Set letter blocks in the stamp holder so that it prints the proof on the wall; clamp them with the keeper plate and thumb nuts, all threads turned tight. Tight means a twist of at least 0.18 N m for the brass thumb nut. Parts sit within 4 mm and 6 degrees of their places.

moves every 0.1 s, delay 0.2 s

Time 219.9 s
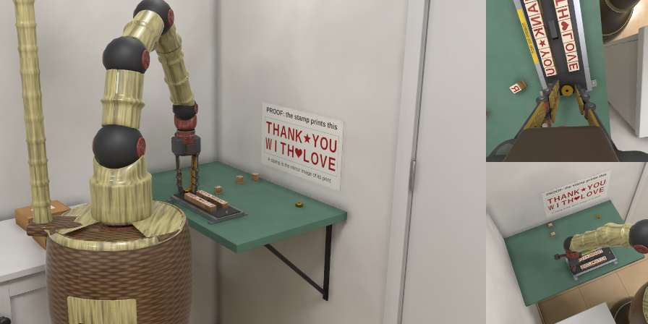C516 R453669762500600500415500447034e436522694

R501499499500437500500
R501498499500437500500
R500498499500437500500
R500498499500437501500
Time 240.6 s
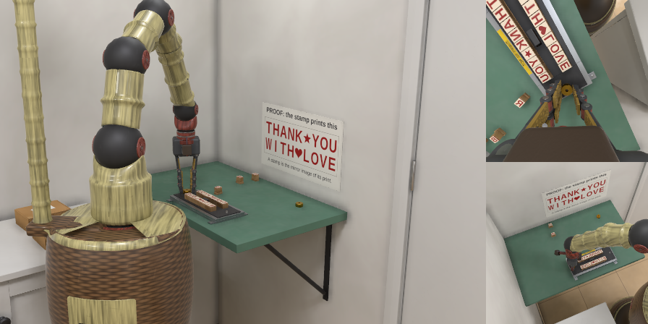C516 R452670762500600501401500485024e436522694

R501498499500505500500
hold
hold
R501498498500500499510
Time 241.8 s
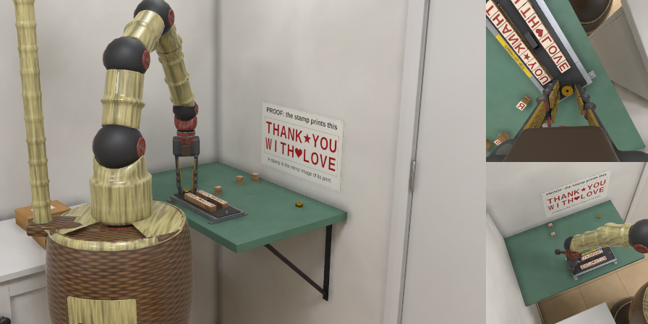C516 R453670762500600500400500491034e436522695

R500498499500480500500
R500498499500460500500
R500498499500445500500
R500498499500440500500
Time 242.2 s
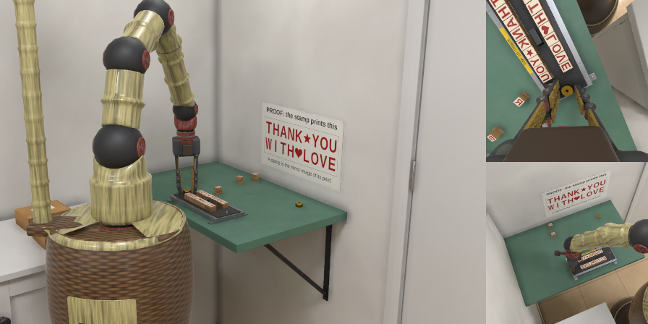C516 R452670762500600500404500473034e436522695

R501499499500438501500
R501499499500437501500
R501499499500437500500
R500498499500437500500
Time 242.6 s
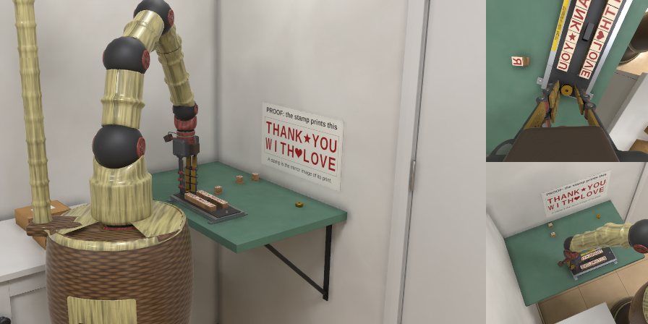C516 R453670762500600500456500410034e436522695

R499498499500438500500
R500498499500438501500
R500498499500437501500
R501499499500437501500
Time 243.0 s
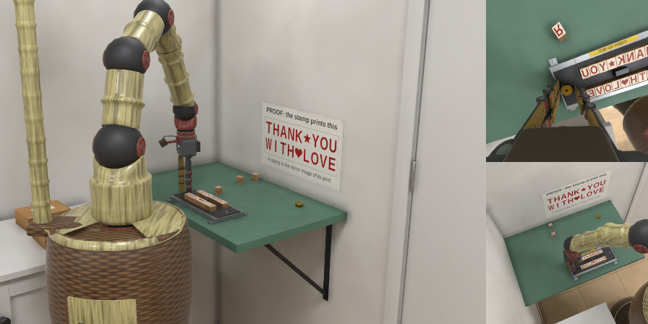C516 R452670762500600500542500409034e436522695

R500499499501437500500
R500499499501437500500
R500498499500437500500
R501498499500437500500
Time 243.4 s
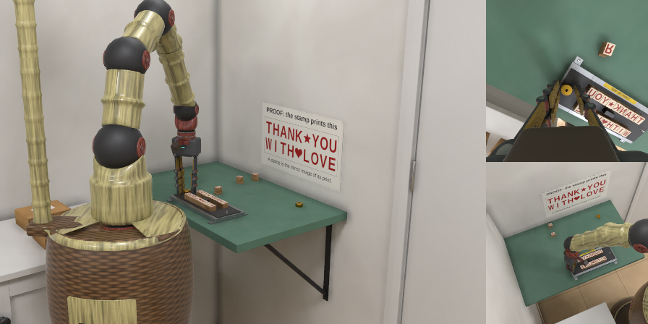C516 R452670762500600500597500476034e436523695

R500498499500437500500
R500498499500438500500
R500498499500438500500
R500499499500437500500
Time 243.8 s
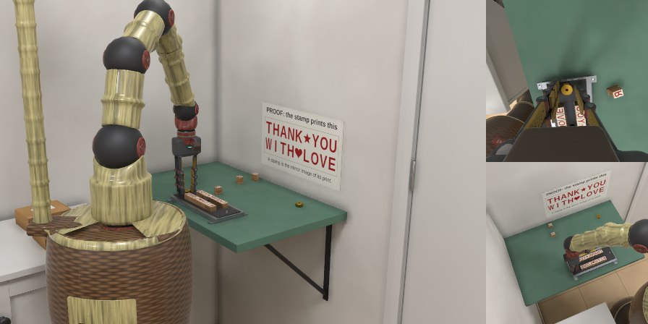C516 R452670762500600500579500561034e436522695

R500499499500437501500
R500499499500437501500
R501498499501438500500
R500498499501438500500
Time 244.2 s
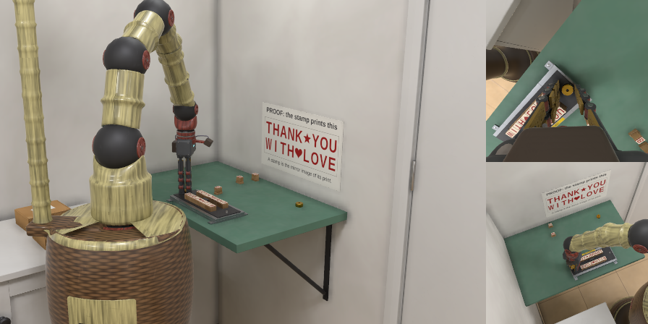C516 R452670762500600499503501600034e436523695

R500498499500442500500
R500499499500450500477
R500499499500469500500
hold
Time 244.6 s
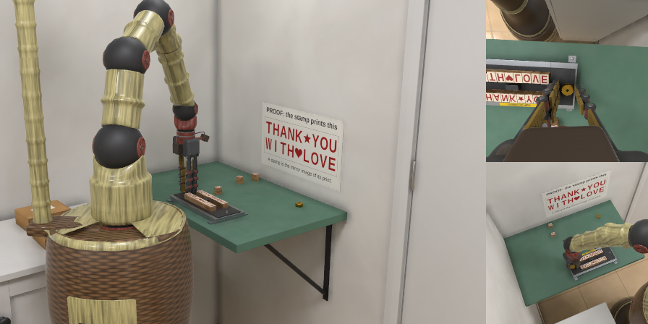C516 R452670762500600500434500575034e436522695

hold
hold
hold
hold
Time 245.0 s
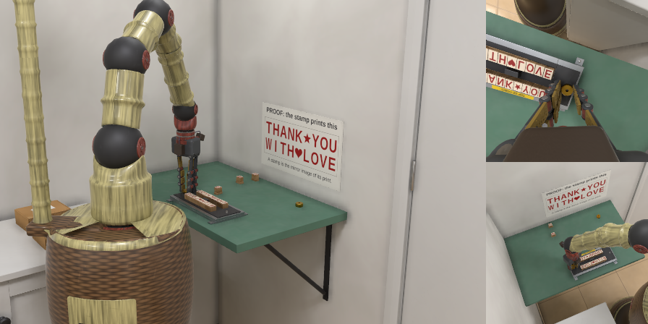C516 R452670762501600500416501554025e436522695

hold
hold
hold
R501498498500519500500
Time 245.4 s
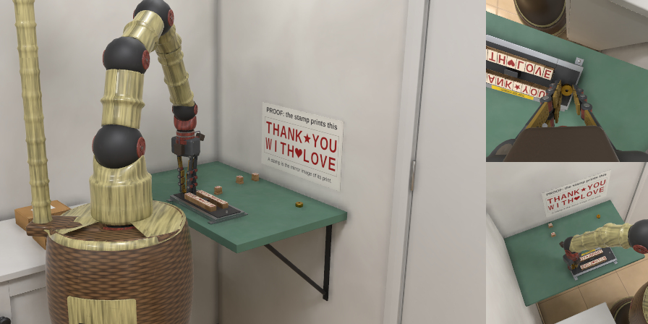C516 R452670762501600500416501554024e436522695

R501498498500540500500
R501498498500555500500
R501498498500561500500
R500498498500563500500
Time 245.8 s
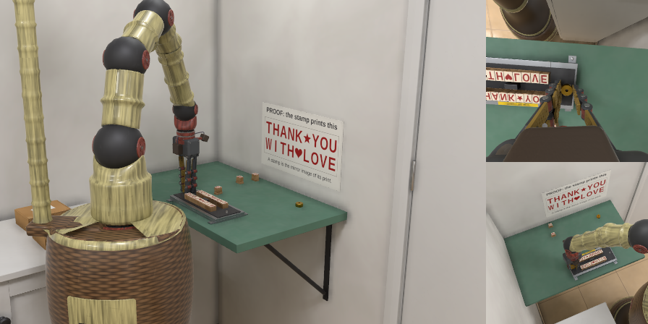C516 R452670762500600500439500579025e436522695

R501498498499564500500
R501499498499564500500
R500499498499564500500
R500499498499563500500
